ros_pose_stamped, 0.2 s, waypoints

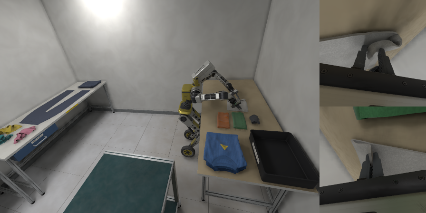R 554 -55 826, 64 10 -76, -77 0 -64, 3. L 556 150 830, 53 -47 -70, 79 0 61, 26. Base. Camera 148 -1687 1913, -29 79 -54, 96 26 -13
right_pose: {position: {x: 0.5544, y: -0.0545, z: 0.8263}, orientation: {x: -0.675, y: 0.652, z: -0.208, w: 0.275}}
right_gripper: {position: 0.0032}
left_pose: {position: {x: 0.5563, y: 0.1500, z: 0.8301}, orientation: {x: 0.705, y: 0.593, z: 0.056, w: 0.384}}
left_gripper: {position: 0.0263}
base: {forward: 0.0000, left: 0.0000, turn_left: 0.000}

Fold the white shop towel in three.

right_pose: {position: {x: 0.5554, y: -0.0547, z: 0.8269}, orientation: {x: -0.677, y: 0.653, z: -0.205, w: 0.272}}
right_gripper: {position: 0.0000}
left_pose: {position: {x: 0.5583, y: 0.1505, z: 0.8321}, orientation: {x: 0.706, y: 0.597, z: 0.050, w: 0.378}}
left_gripper: {position: 0.0264}
base: {forward: 0.0005, left: 0.0000, turn_left: 0.000}
